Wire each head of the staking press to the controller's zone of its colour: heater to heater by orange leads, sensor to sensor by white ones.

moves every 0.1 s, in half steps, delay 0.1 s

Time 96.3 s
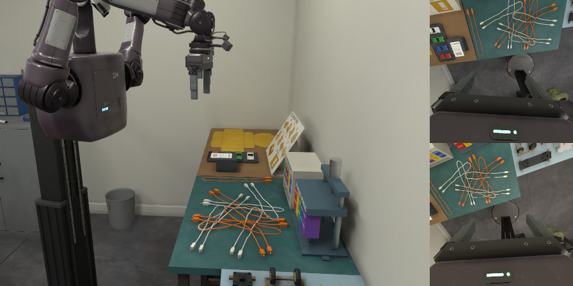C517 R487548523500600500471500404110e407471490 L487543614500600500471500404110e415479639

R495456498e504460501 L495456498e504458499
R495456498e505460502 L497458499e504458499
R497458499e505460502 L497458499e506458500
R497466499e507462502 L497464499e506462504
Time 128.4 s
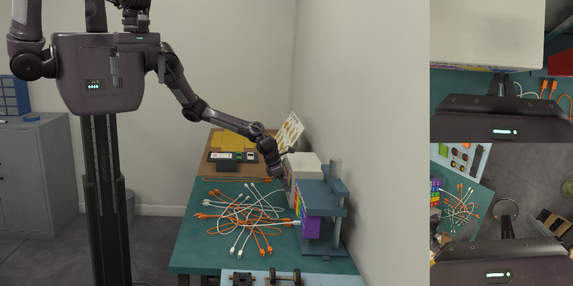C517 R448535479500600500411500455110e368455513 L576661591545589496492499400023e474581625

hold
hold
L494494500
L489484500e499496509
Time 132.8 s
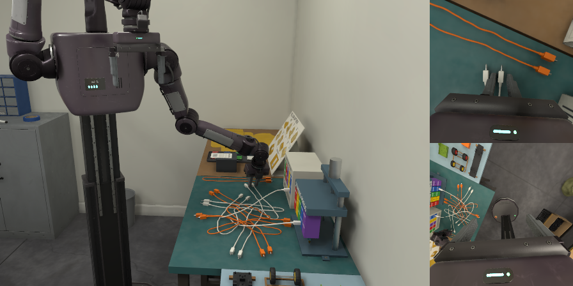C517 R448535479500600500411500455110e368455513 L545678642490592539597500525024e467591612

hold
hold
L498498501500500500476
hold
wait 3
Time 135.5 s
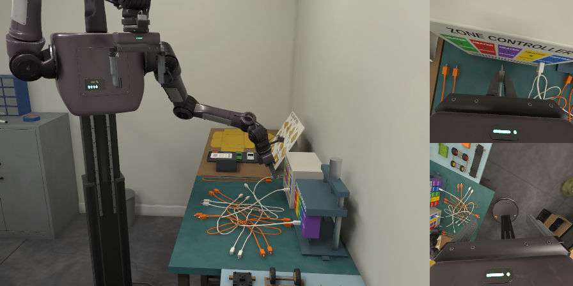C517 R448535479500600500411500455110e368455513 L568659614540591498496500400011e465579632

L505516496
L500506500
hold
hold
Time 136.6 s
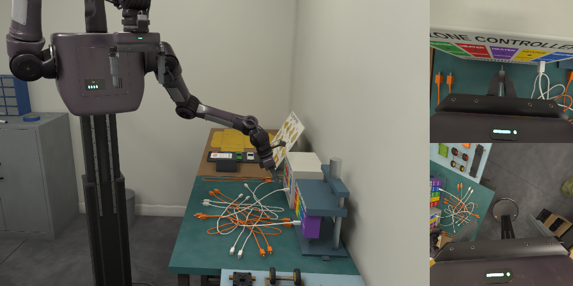C517 R448535479500600500411500455110e368455513 L569661614541591497493500400011e467579631

L507498502
L509498501
L509498501
L509498501
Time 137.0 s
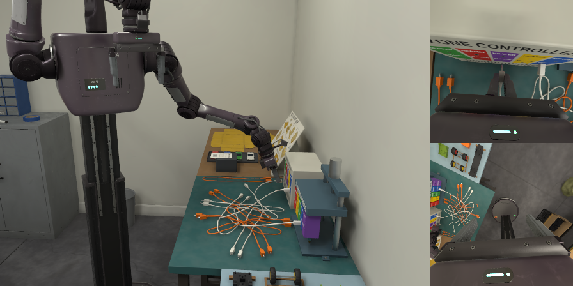C517 R448535479500600500411500455110e368455513 L571661614541591497493500400011e469579630

L513498500
L516498498
L517498500
L519496499
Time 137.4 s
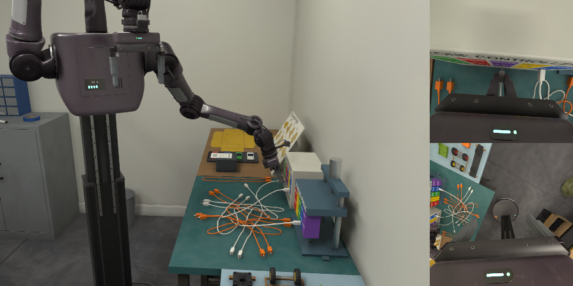C517 R448535479500600500411500455110e368455513 L574661614541591497493500400011e473578629

L521498499
L525498499
L530498500
L533498498
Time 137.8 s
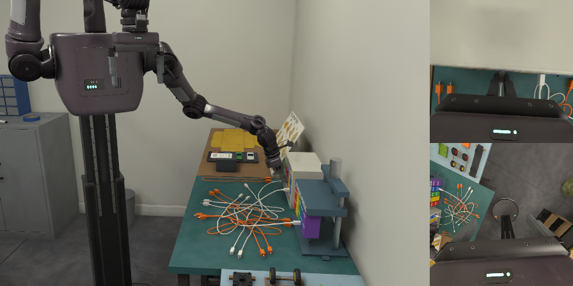C517 R447535479500600500411500455110e369455513 L576661614539592497492500400011e477578627

L534498500
hold
L525498499
L515498501
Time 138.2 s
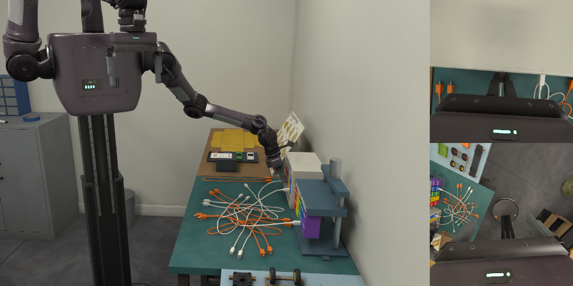C517 R446535479500600500411500455110e369455513 L576661614538592497493500400011e478578627

L504498501
L496496501
L496496499
hold
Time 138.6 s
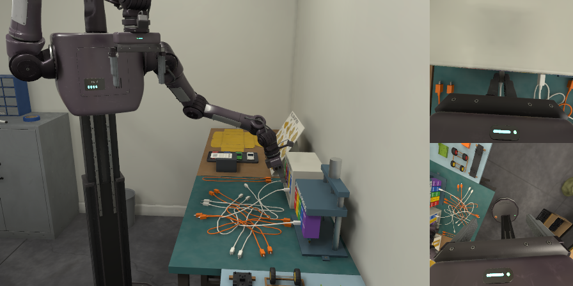C517 R448535479499600500411500455110e369455513 L576661614540592497493500400011e474578628

hold
L498496501499500498513
hold
L496496501
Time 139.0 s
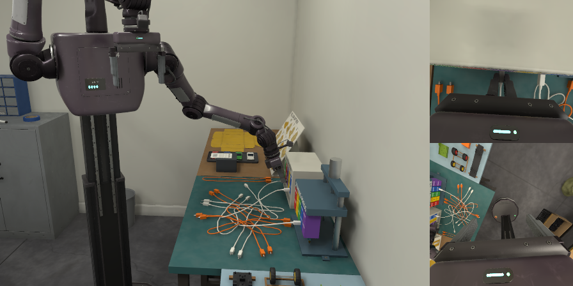C517 R448535479500600500411500455110e368455513 L576661614540591497493500400011e474578628

hold
hold
hold
L496494499
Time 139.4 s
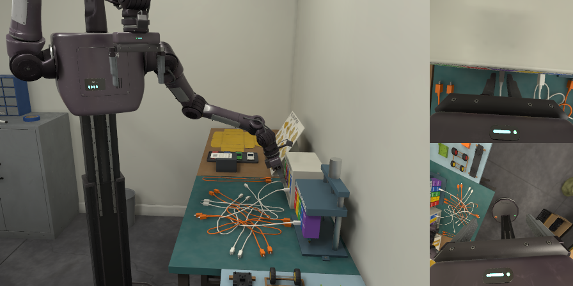C517 R448535479500600500411500455110e368455513 L576661614541591497493500400024e474578628

L494488500
L485476501500498500500
L475460503500494500500
L469460507500482500500
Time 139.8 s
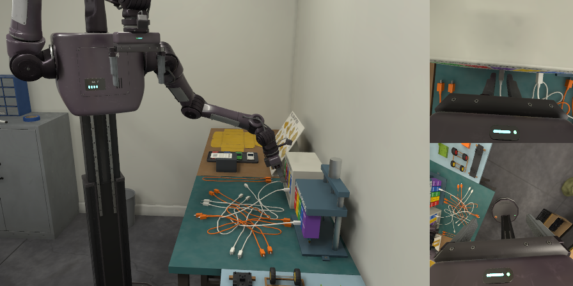C517 R448535479500600500411500455110e368455513 L575659614541591497493500400024e472578629

L462476514500464500500
L458494520500444500500
L453508523500428500500
L452516526498420501500e470530470
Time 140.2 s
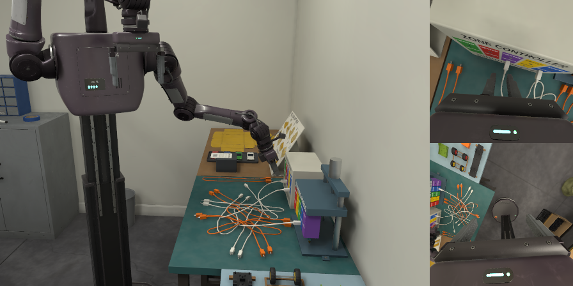C517 R447535479500600500411500455110e368455513 L567653617540591508520500402024e463582629

L450518527499416503500e479526467
L448518527501416502500
L448516526500416500500
L448516526498416501500
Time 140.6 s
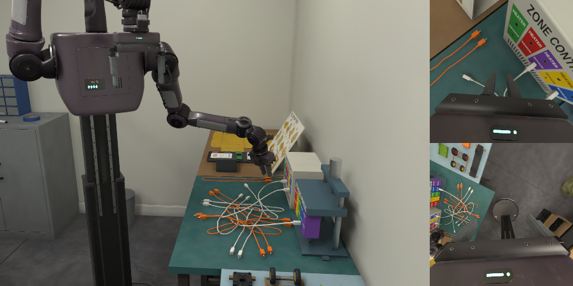C517 R448535479500600500411500455110e369455513 L556658623524592531579500439024e456589620

L448516527498416501500
L448518527500418500500
L449518525500420500500
L455516523498428501500
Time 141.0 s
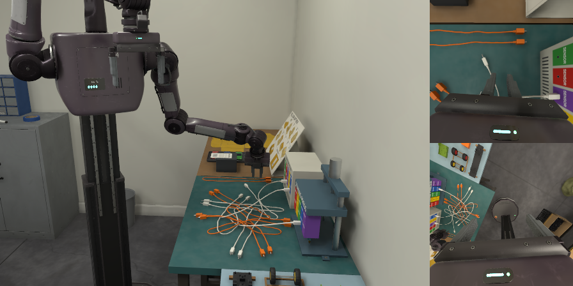C517 R448535479500600500411500455110e368455513 L545662629501592538600500498024e456593613

L464516517498442501500
L474514511500462500500
L488508507502482499500
L494502502
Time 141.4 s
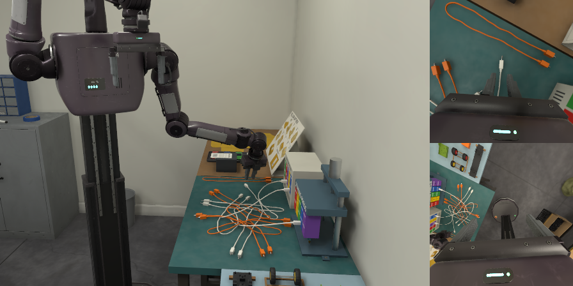C517 R448535479500600500411500455110e368455513 L538666633486593535593500536024e457594610

hold
L498498501
hold
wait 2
L498502505502502499500
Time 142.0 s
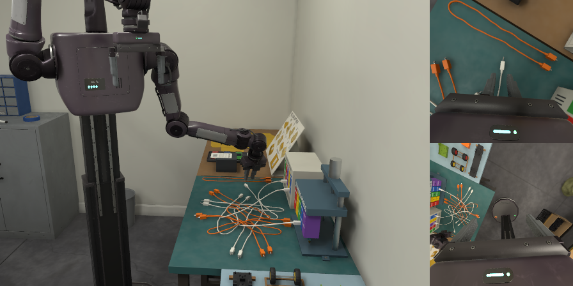C517 R448535479500600500411500455110e368455513 L538666633486592536593500536024e457594610

L495510510503504501500
L494524517505504502500
L492536524505504502500
L490542525
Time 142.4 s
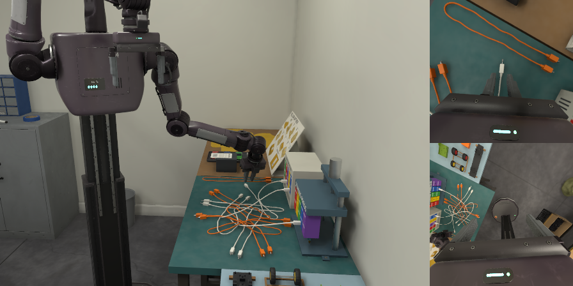C517 R448535479500600500411500455110e368455513 L538670635486591539594500534024e458593611

L491542522
L492528514
L495512508
L497504503
